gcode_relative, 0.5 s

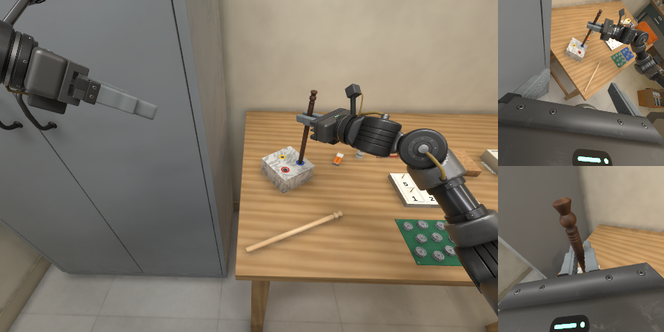R 717 -14 216, 65 72 -25, 74 -67 0, 13. L 422 264 385, 55 -55 -63, -58 -79 18, 110. Camera 131 17 563, 71 15 -68, 21 -98 0

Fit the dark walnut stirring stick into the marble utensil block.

T1 G91 G1 X-0.3 Y0.0 Z0.1 A0.0 B0.0 C0.0 S52.1
